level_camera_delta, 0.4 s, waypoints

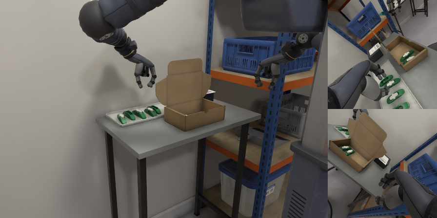R 402 234 973, -5 100 7, -64 -9 76, 28, tips 15 25 124, 24 68 125, 6 68 125, -10 40 66, -21 39 59. L -76 244 1020, 1 100 0, -85 1 -52, 27, tips 15 -26 124, 24 -68 125, 6 -67 125, -10 -41 65, -22 -39 60. Base. Camera 395, 0 33 95, 100 0 0

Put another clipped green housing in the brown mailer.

R500500500500500500499t500500500i500500500m500500500r500500500l500500500 L514580536500500501499t500500500i500500500m500500500l500500500 B500500500
